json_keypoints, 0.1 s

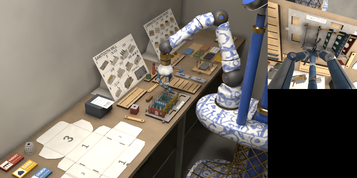R 407 132 111, 0 -5 -100, 29 96 -5, 0, tips 0 -10 146, 5 4 146, -6 4 146. Base. Camera -367 1712 1180, 45 -72 -53, -85 -53 -1
{"arm": {"points": [407.7, 138.6, 230.6, 404.5, 122.9, 111.3, 410.2, 142.0, 110.3], "thumb": [0.0, -9.7, 146.0], "index": [5.3, 4.1, 146.1], "middle": [-6.0, 4.2, 145.6]}, "base": [0.0, 0.0, 0.000]}

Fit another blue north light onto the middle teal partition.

{"arm": {"points": [394.1, 170.9, 233.4, 391.8, 154.7, 114.1, 394.6, 175.2, 113.0], "thumb": [0.0, 3.7, 139.0], "index": [-10.5, -6.0, 135.1], "middle": [8.6, -4.7, 135.7]}, "base": [0.0, -0.1, 0.000]}
